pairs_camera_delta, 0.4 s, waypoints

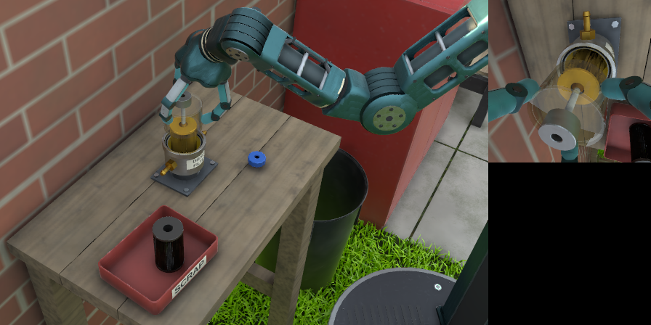R -109 -99 1087, -37 64 67, 36 77 -53, 68, tips 0 -42 152, 37 21 152, -37 21 152. Camera 1676, 5 -72 -70

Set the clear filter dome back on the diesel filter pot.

position x=+0 y=+4 z=+4 rotation rx=+0.4 ry=+0.4 rz=-0.4 grip=-14 thumb thumb_x=+0 thumb_y=+15 thumb_z=-4 index index_x=-21 index_y=-12 index_z=-7 middle middle_x=+20 middle_y=-12 middle_z=-7
